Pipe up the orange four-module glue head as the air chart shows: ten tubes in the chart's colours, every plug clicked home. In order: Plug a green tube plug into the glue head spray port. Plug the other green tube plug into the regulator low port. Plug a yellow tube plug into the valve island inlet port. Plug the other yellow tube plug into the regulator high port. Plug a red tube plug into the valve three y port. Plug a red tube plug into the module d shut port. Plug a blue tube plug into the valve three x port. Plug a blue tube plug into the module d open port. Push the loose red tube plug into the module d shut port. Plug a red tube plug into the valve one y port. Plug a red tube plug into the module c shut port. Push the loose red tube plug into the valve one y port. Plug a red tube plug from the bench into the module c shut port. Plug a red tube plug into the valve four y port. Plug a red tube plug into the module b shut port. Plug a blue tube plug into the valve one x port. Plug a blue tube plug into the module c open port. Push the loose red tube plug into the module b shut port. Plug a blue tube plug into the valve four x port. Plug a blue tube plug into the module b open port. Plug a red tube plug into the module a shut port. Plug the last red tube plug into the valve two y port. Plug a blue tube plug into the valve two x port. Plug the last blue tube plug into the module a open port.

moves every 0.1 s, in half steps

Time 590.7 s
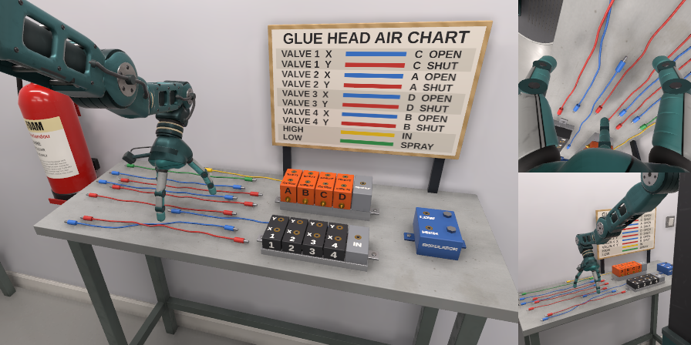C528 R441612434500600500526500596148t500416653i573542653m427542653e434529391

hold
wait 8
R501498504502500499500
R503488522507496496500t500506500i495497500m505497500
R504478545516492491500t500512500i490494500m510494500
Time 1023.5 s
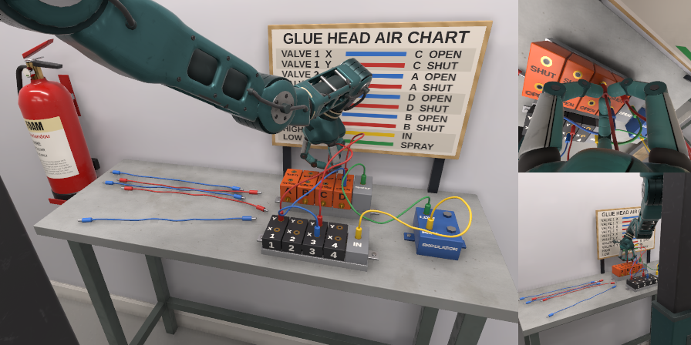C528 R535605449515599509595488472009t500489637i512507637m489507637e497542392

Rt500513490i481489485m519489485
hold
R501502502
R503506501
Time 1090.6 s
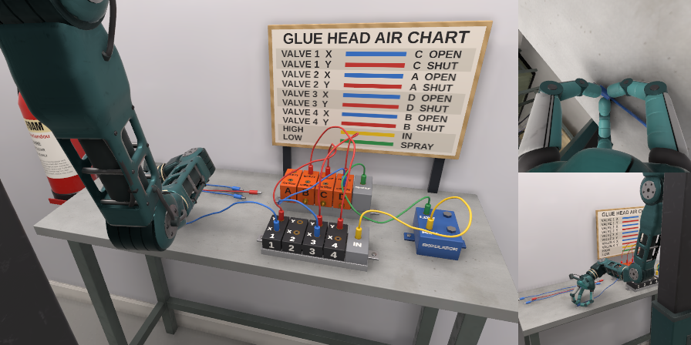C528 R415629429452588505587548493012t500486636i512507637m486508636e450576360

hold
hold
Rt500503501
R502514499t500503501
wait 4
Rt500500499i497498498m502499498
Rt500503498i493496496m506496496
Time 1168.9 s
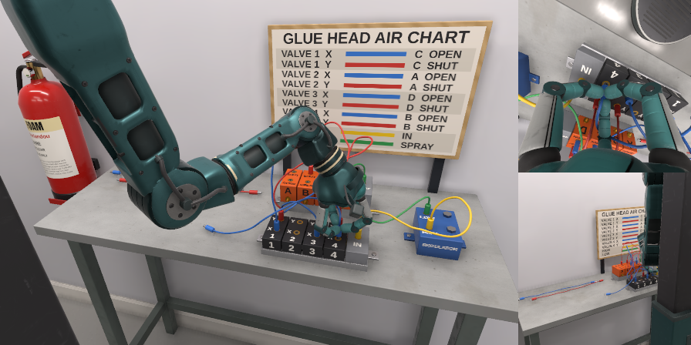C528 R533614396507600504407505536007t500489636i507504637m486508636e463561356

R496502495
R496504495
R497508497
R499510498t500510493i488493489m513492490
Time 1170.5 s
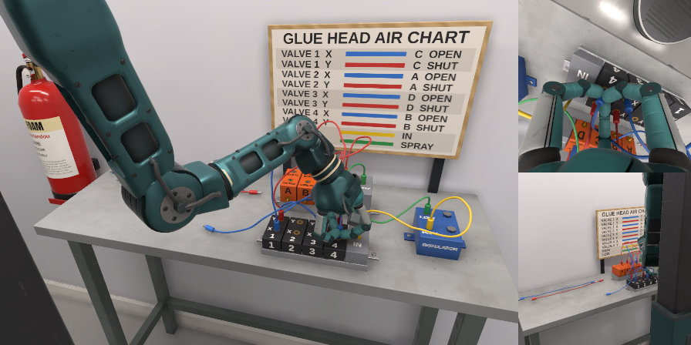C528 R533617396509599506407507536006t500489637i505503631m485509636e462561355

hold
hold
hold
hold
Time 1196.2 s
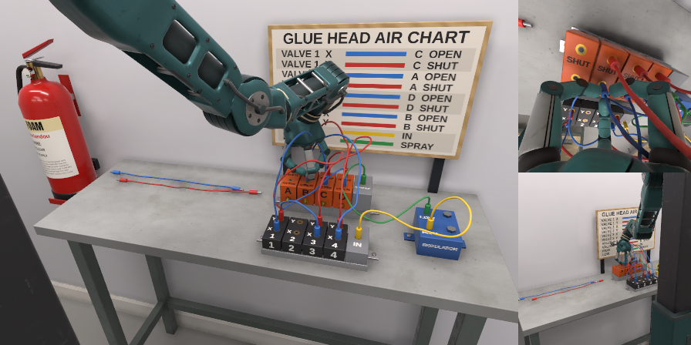C528 R522605441512599497589488456013t500486637i513508636m487508636e487540386

Rt500499500i496498500m504498500
Ri499500500m504498500
R500500500t500503498i496498497m503498498
Rt500509495i490494492m509495492
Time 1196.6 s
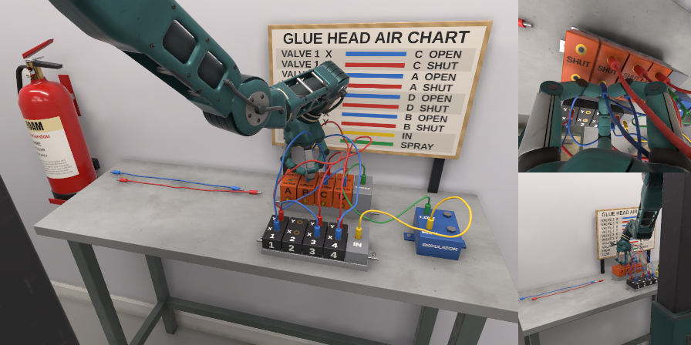C528 R522605441512599497589488456010t500486636i512507637m490506637e487540386

Rt500512492i485492488m513492488
Rt500509494i488493491m511494491
R500502500
R500506500
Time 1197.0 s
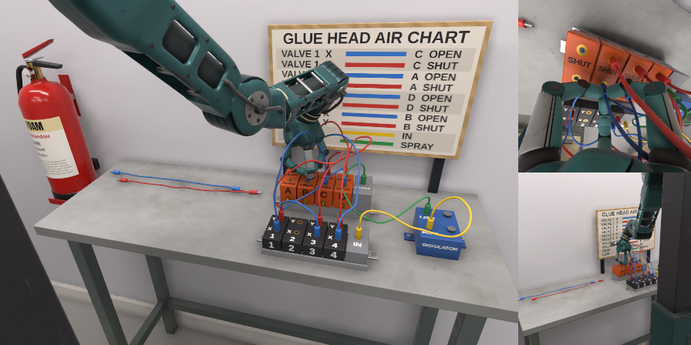C528 R522605441512599497589488456007t500488636i511506636m490506636e487540386

R500510500i488493491
R500514500t500510493i487493489m513493489
R502518499t500511492i485492488m514492488
R502520499i484491487m515491487
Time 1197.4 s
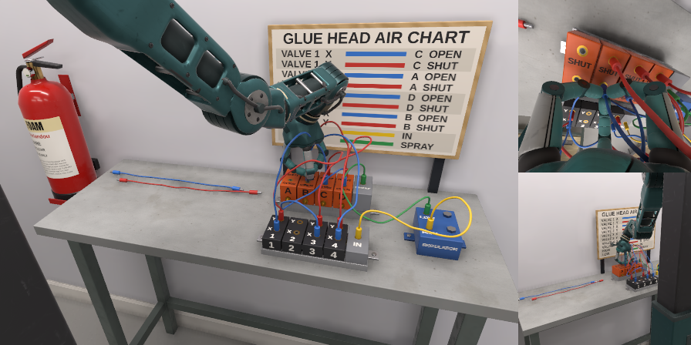C528 R522606441512599498589488456007t500488635i511506635m490506635e487540386

R502524499i484492488m515491488
R502526499
R502526499
R502526499
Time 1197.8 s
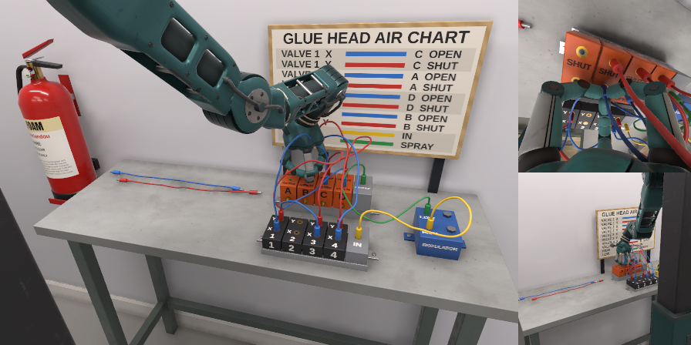C528 R522607441512599498589488456007t500488635i511506635m490506635e487539387

hold
hold
R500514500t500514491i482490485m518490486
R500502500t500512492i484491487m516491488
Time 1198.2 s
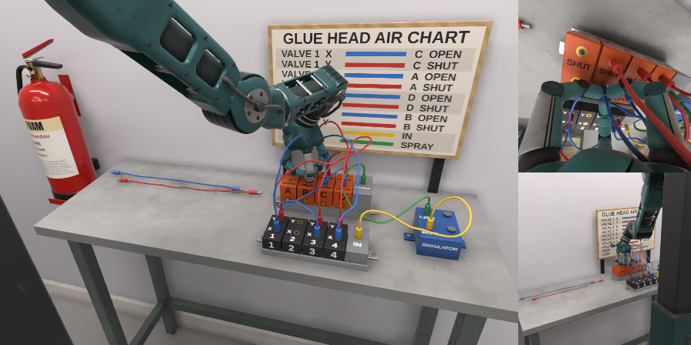C528 R522607441512599498589488456007t500488635i511506635m490506635e487539387

R500500500t500504497i494497496m506497496
Rt500499500i500500499m500500499
Rt500498500i501501500m499501500
Rt500497500i502501500m498501500
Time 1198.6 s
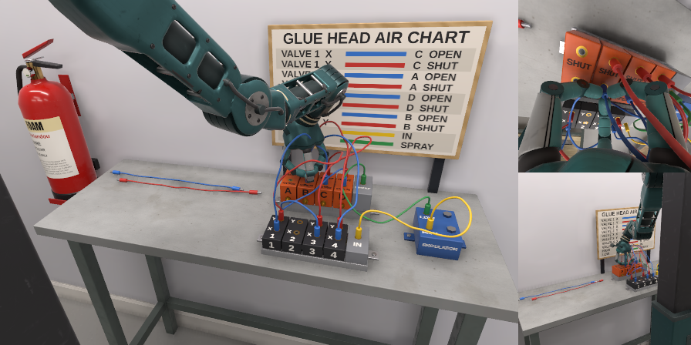C528 R522607441512599497589488456009t500488635i511506635m489506635e487540386

Ri502501500m498501500
Rt500494500i505503500m495503500
Rt500494501i506503501m494503501
hold
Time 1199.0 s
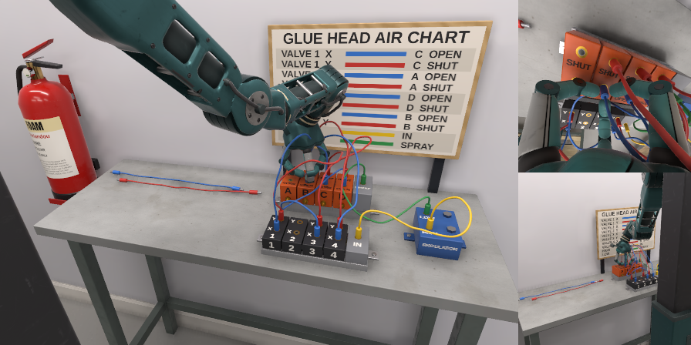C528 R522607441512599497589488456017t500483635i515508635m486508635e487540386

Rt500497501
R500498500i502501500m498501500
R501492502500508500500t500496500i503502500m497502500
R501484502502516499500
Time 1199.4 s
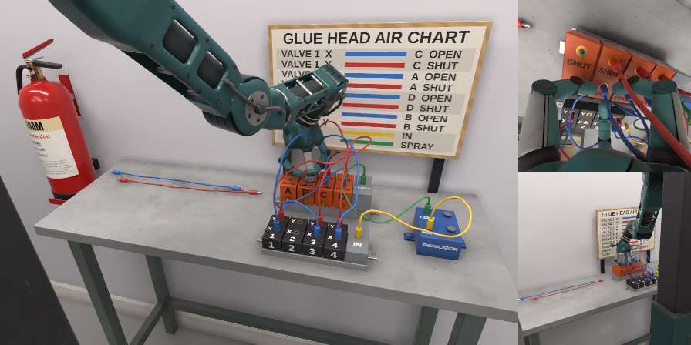C528 R522606441512599497588488454027t500478636i519511636m481511636e487540386

R497480499502528495500t500497500
R495478498502536490500
R487480499504538490500
R479480502504534490500
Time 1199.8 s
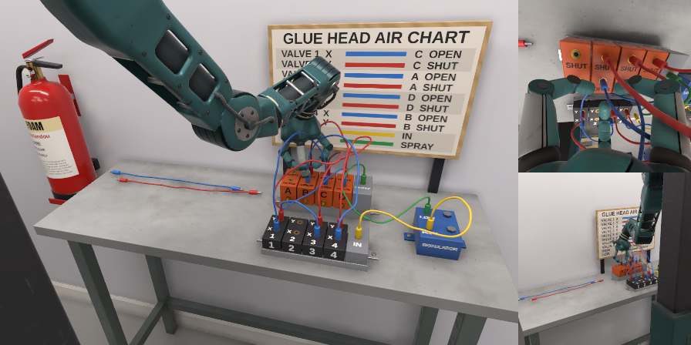C528 R521602441516599496575485435031t500476636i521512636m479512636e482546382

R466482506501522491500
R453482511500512494500
R439482515500504500500
R426482516504496505500
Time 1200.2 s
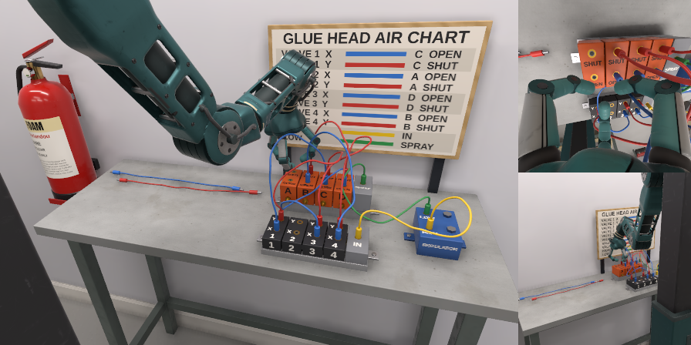C528 R513599443520598494566483427032t500476636i521512636m479512636e474550380

R412488513513466499500
R408494508522440491500
R439498504518450490500
R477498501
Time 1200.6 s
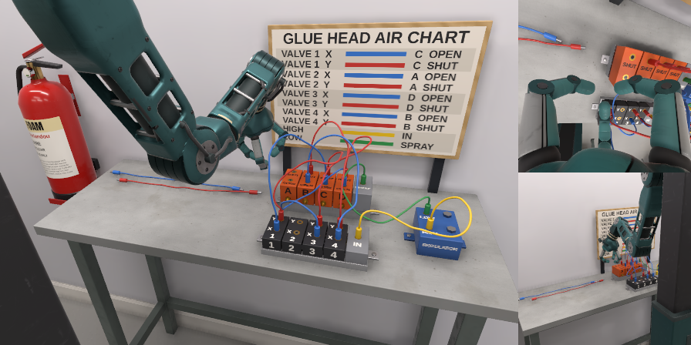C528 R495596445522597512584487448032t500476636i521512636m479512636e466555374

hold
hold
hold
hold
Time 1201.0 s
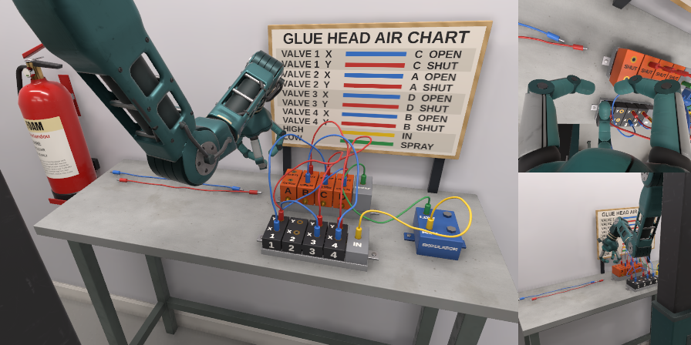C528 R495596446522597512585487449032t500476636i521512636m479512636e466555374

R488502498512472488500
R479504496525444477500
R474506496526430469500
R477504497523430467500
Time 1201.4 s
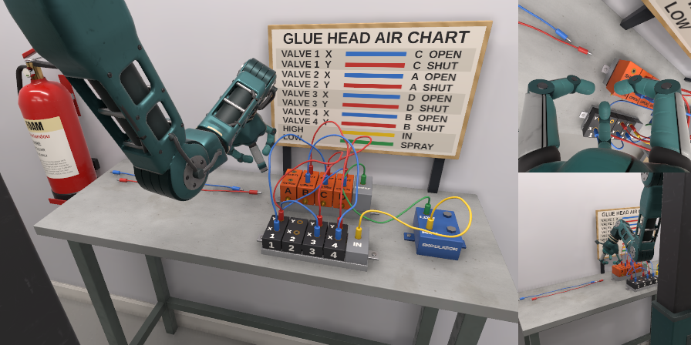C528 R492597446528590532595480476032t500476636i521512636m479512636e462558367

R476506499516430461500
R474508500509430459500
R475510502501432456500
R477510501497432456500
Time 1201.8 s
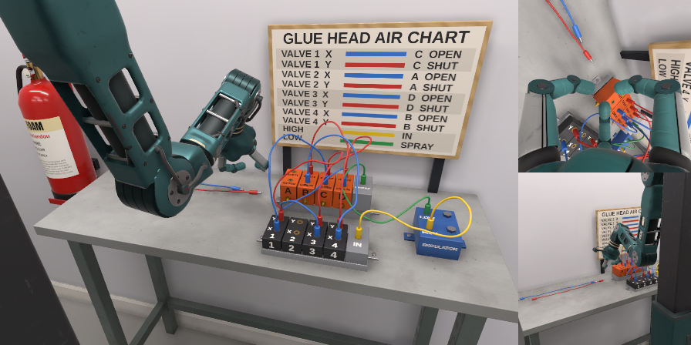C528 R487598446530579554586453520032t500476636i521512636m479512636e457561361

R476512504490432454500
R477512503485434454500
R480512504483436453500
R480514504481436454500t500498500i502501500m497501500
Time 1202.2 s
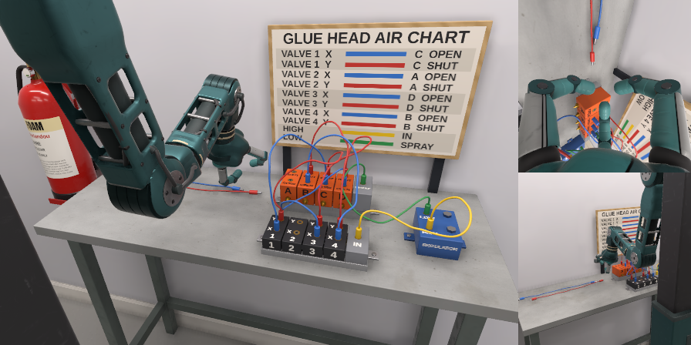C528 R482600447528574561547434558032t500476636i521512636m479512636e454561361

R481516506478438453500t500494500i506503500m494504500
R484516509478438453500
R489516509474438454500
R491518510471438456500
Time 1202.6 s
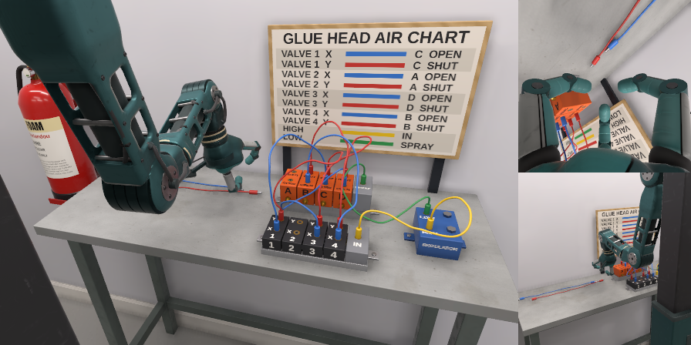C528 R479604448525576561493439579043t500470636i526515636m474515636e452560363

R494518511467440457500
R496520510462440462500
R496518512457440470500
R499518513451440477500
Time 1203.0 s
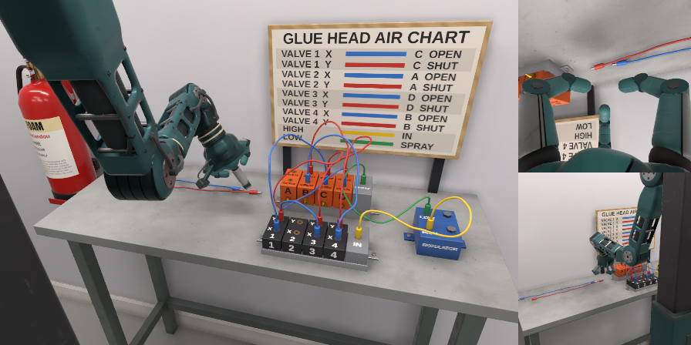C528 R478608450521584550445468577045t500469636i527515636m473515636e450559370

R501516513446442486500
R501514513441444494500
R502514514440446501500
R504514514440446506500
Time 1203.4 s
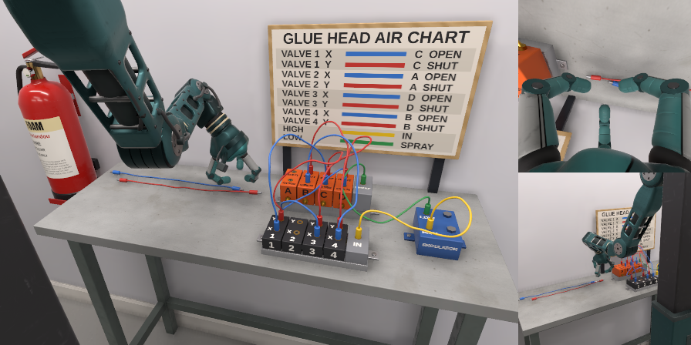C528 R478612452512597519416500554045t500469636i527515636m473515636e451552385

R505516513446442512500
R505516513454436515500
R505518511468430518500
R506518510480424519500
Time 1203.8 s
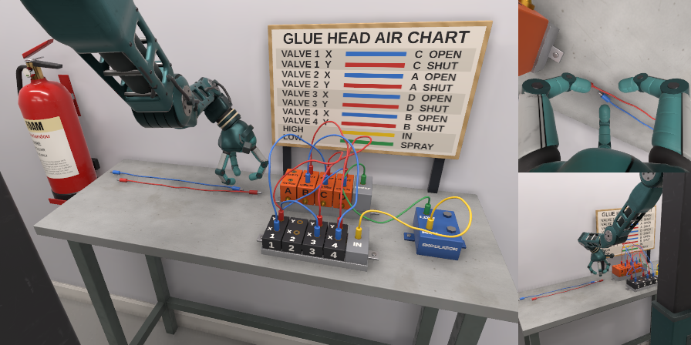C528 R479615455501599488401502510045t500469636i527515636m473515636e454541399

R508520510490422522500
R508520510497422525500
R509522511503424527500
R510522513507428527500
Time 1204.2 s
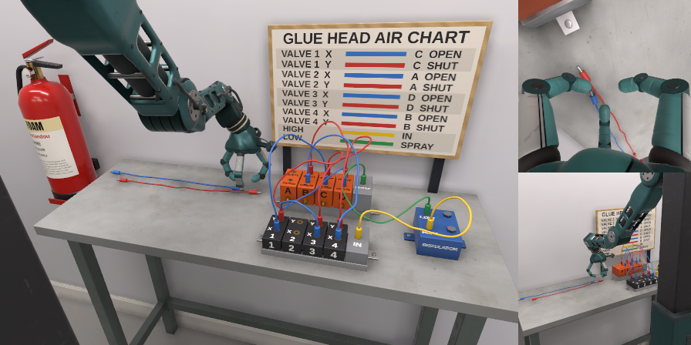C528 R480619457492598482411485456045t500469636i527515636m473515636e458543397

R512520512507442523500
R511518511506458515500
R505510507506478508500
hold
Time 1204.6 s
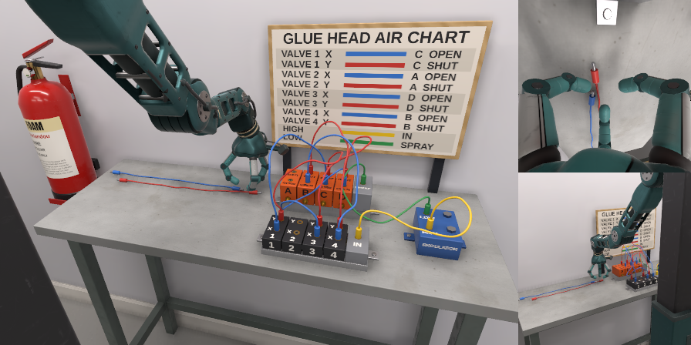C528 R482623459487597482432478431045t500469636i527515636m473515636e462543396

hold
R500500500
hold
hold
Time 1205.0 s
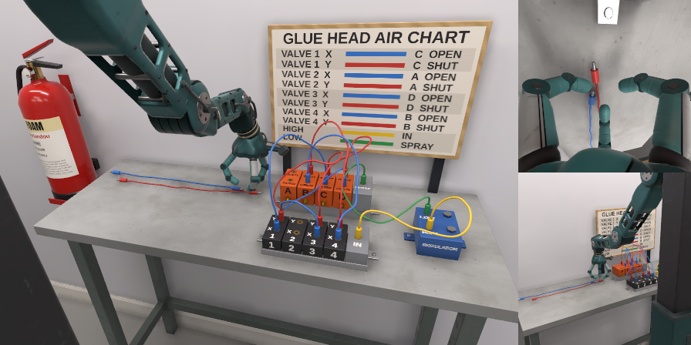C528 R482623459486597483432478430045t500469636i527515636m473515636e462543395

R500514500497500499500
R499526498
R497528499
R499520498
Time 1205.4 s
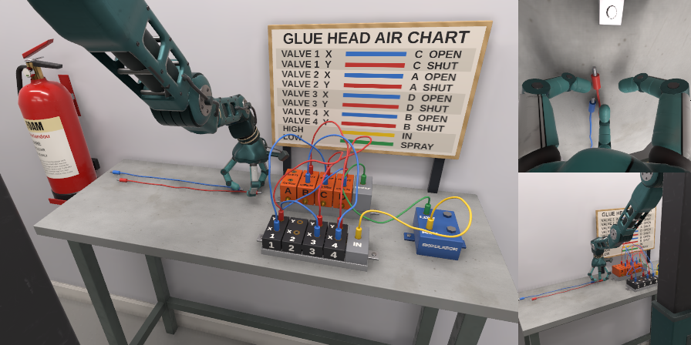C528 R481627459486597481432477430045t500469636i527515636m473515636e462541398

R498512484
R496504465
R492500456
R491498458
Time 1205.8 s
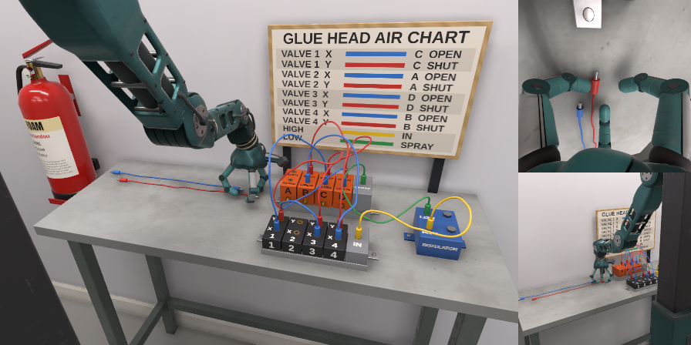C528 R480628452486597482432477430045t500469636i527515636m473515636e461547391

R491500463
R490500465
R488500466
R487500469
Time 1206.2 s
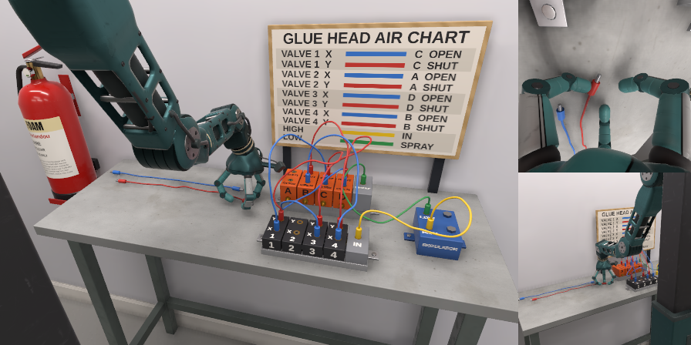C528 R479628446486597482432477430045t500469636i527515636m473515636e458553381

R492500480
hold
hold
hold
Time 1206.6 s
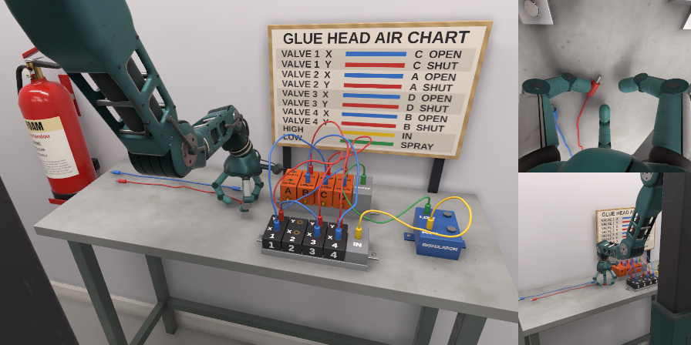C528 R477628443486597482432477430045t500469636i527515636m473515636e457555379

hold
hold
R499500498
hold
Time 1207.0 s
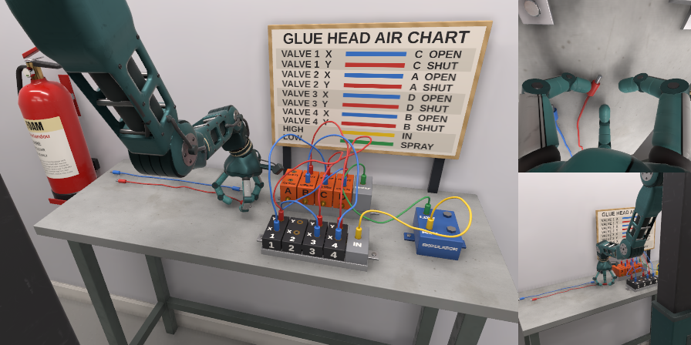C528 R477628443486597482432477430045t500469636i527515636m473515636e457555379

hold
hold
R496500495
R492498492
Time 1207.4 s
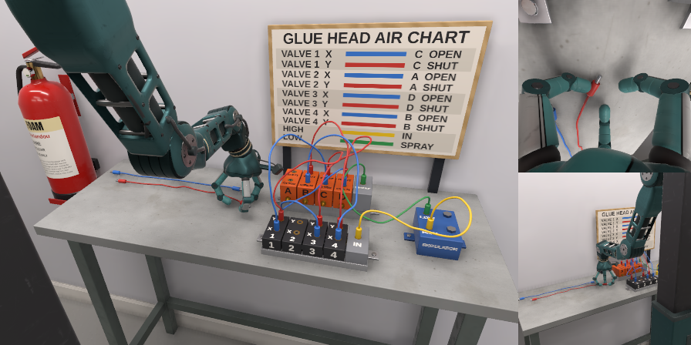C528 R477628442486597482432477430045t500469636i527515636m473515636e457555378

R493490494
R498482501499498498500
R500478506495490493500
R500478511493480488500i498499500m502499500
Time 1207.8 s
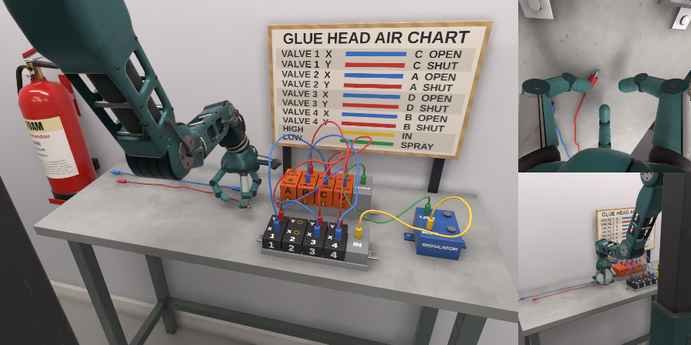C528 R477625443490597479435478427045t500469636i527515636m473515636e456555378

R497480514487466479500t500506500i493496500m507496500
R495484515482456473500i491495500m509495500
R494490518481450469500i496497500m504498500
R498498520481452469500t500503500i496498500m504498500
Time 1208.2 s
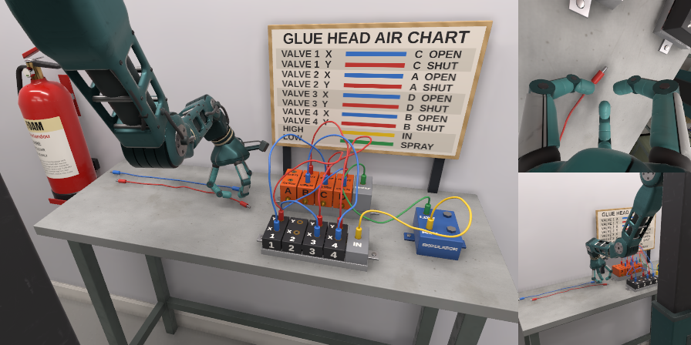C528 R477622446517593468456479413030t500475636i520511637m480511636e453553383

R499502518485462474500t500502500i498499500
R498504516489474483500t500503500
R499504509494486492500t500503500
Rt500503498i494497497m505497497
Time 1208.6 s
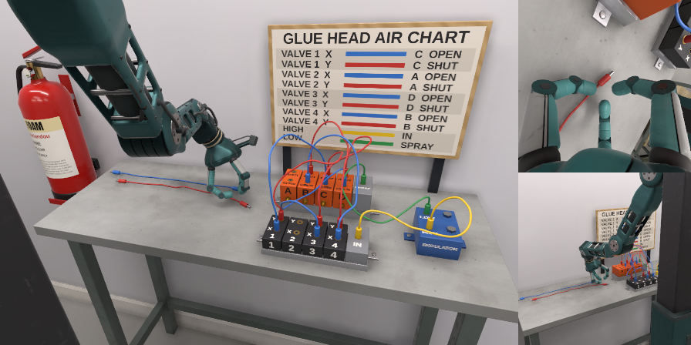C528 R477622448533588466469476408025t500478636i518510636m482510636e450550388

Rt500501500i499500500m501500500
Rt500503499i495497498m504497498
R502502499t500501501i501500501m500500501
R509514496i499499500
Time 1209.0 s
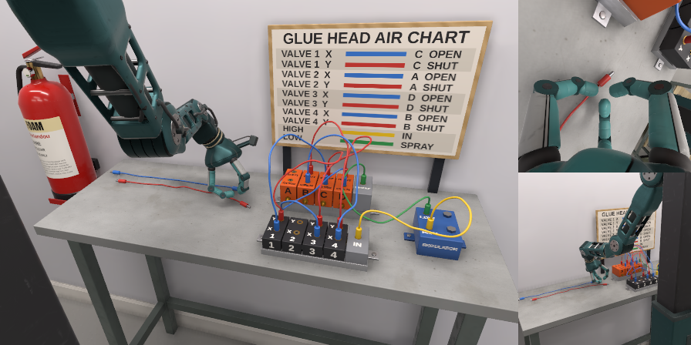C528 R477623448533588466469476408019t500481636i515508635m485509635e450550388

R515526494503502501500t500502499i497498499m503498499
R516528491t500501501i501501501m499500501
R511524491501500502500
R506520493
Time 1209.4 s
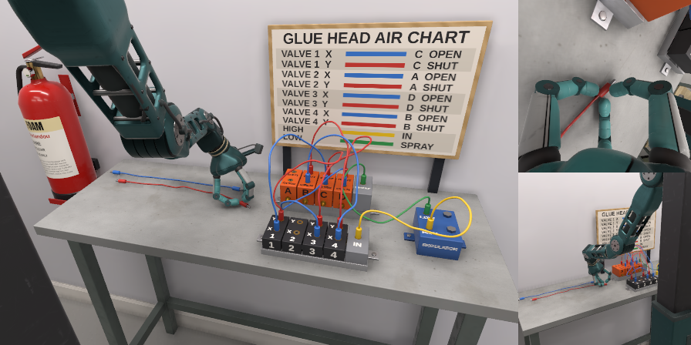C528 R480628446532589467468477408019t500482637i515509636m485509636e451550387

R503516497t500502500i498499501m502499501
R501512497t500505500i496498501m504498501
R501512497i496498500
Rt500504500i495497500m499501500
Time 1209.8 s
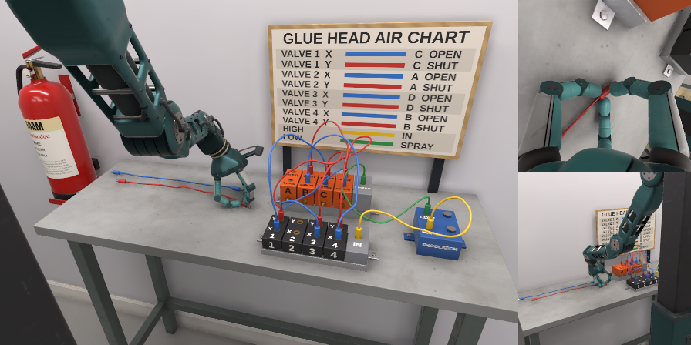C528 R480629446532589467468477408015t500486637i515509637m487508637e451550388

Rt500504500
Rt500499500
R499514498
hold
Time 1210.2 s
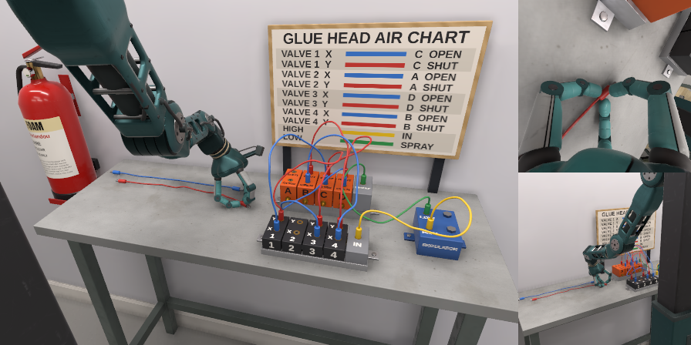C528 R480629446532589467468477408015t500486637i514508636m485509636e451550388

hold
Ri498499501
Rt500502499i497498499m502499499
Rt500504497i495497497m505497497
Rt500505497i494496497m506497497
hold
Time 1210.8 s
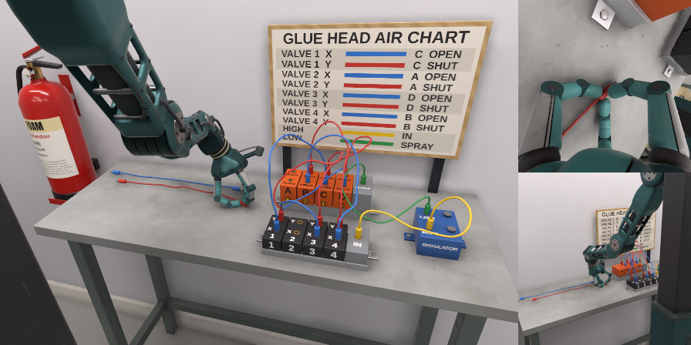C528 R480629446532589467469477408012t500487636i512507634m486508635e452550388

hold
Ri497498500
Ri498499501
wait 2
R499498498
R499484498501502497500t500504497i500500502m505496497
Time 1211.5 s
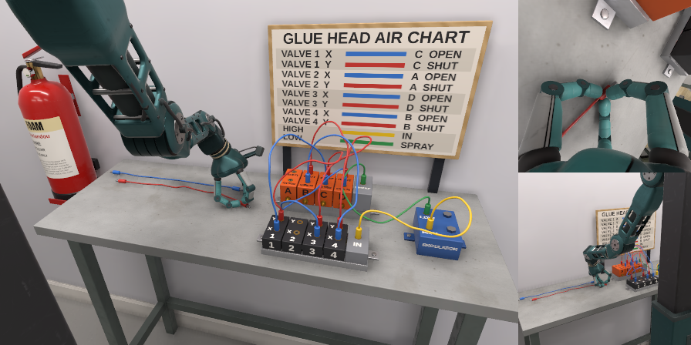C528 R480629446531589467469477408010t500487636i510506633m487508635e452550388

R502468499509510496500
R502454499518522497500t500503498i502501502m503497497
R504444498532540498500m503497497
R506436500542554496500t500504498i501500502m504496497
